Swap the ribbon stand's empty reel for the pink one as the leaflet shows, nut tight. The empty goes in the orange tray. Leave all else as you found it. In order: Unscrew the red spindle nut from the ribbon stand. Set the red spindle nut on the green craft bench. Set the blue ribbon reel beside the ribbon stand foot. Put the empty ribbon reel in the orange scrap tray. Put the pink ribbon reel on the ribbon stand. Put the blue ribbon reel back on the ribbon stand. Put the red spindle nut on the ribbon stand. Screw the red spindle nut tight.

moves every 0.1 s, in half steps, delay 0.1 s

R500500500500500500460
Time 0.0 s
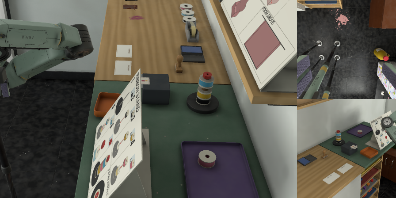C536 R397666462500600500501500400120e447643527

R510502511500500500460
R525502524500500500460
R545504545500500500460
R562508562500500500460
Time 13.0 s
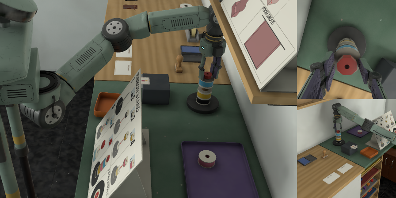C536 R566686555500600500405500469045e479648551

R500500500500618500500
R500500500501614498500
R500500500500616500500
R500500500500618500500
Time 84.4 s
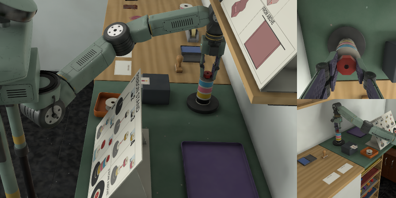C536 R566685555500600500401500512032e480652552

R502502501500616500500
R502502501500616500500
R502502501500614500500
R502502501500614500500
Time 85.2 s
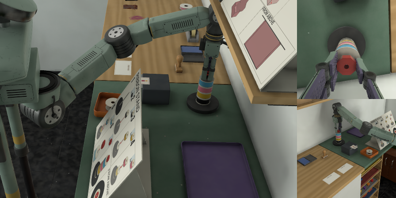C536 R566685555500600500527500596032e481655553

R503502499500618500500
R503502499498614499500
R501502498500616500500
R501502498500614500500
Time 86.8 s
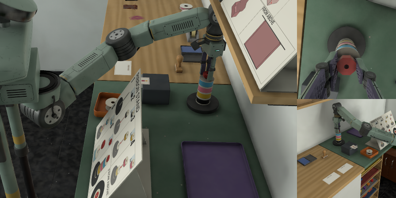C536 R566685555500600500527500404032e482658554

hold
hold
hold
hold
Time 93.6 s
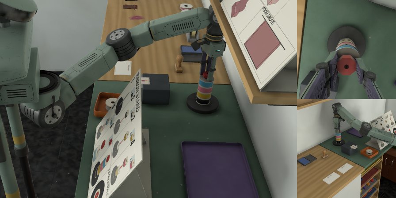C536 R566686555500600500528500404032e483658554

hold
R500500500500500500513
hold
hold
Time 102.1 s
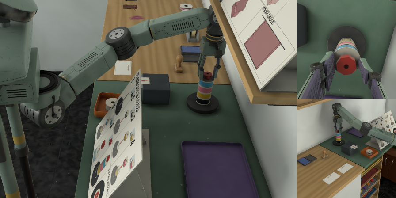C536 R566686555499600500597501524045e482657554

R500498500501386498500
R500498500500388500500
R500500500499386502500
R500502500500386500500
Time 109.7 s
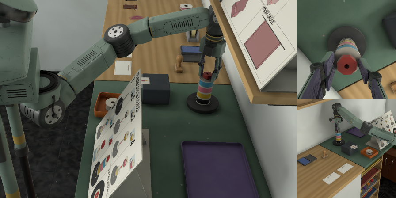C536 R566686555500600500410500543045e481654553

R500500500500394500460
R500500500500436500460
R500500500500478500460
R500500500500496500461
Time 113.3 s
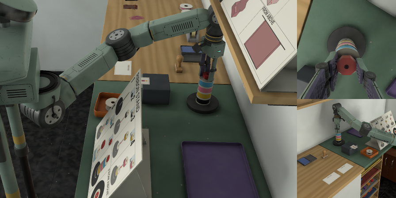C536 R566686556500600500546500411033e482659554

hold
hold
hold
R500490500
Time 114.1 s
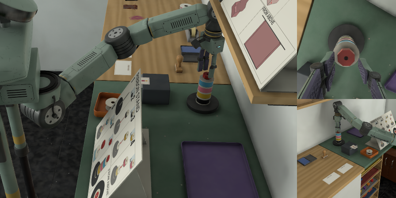C536 R563680554500600500545500411047e482656554

R402486463e415482559
R414498466e425484546
R437502474
R463502484
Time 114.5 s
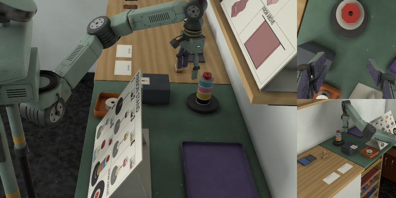C536 R544678546501600501545500411079e465653566

hold
R496500498
hold
hold
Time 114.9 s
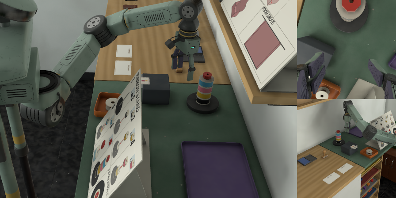C536 R541678545500600500545500411081e461653568

hold
hold
hold
hold
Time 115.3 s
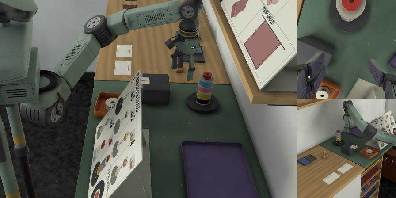C536 R541678545500600500545500411081e461653568

hold
hold
hold
hold
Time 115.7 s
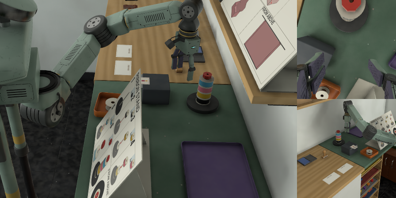C536 R541678545500600500545500411081e461653568

done
